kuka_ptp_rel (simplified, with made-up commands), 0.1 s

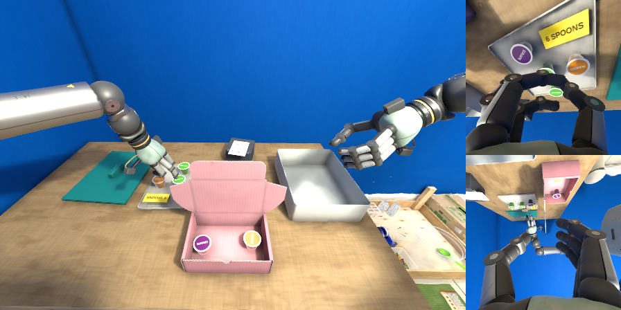R joints 135 52 -130 91 -31 70 -24, 549 -181 306, -13 81 -57, -99 -17 -1, 42, tips 0 -31 145, 23 29 147, 0 29 147, -23 29 147. L joints 122 55 -122 95 -65 19 21, 600 333 113, 21 -20 -96, 35 93 -12, 59, tips 0 34 145, 23 18 116, 0 -43 147, -23 19 115. Torso joints 673. Base. Camera 142 15 556, 80 13 -59, 17 -99 0

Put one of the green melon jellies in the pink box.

R: PTP_REL {A1 0.03, A2 0.02, A3 0.01, A4 0.05, A5 -0.01, A6 -0.03, A7 0.02}
R: GRIP(42.2)
L: PTP_REL {A1 -2.02, A2 -3.36, A3 0.44, A4 -6.12, A5 0.74, A6 1.59, A7 -0.50}
L: GRIP(59.2)
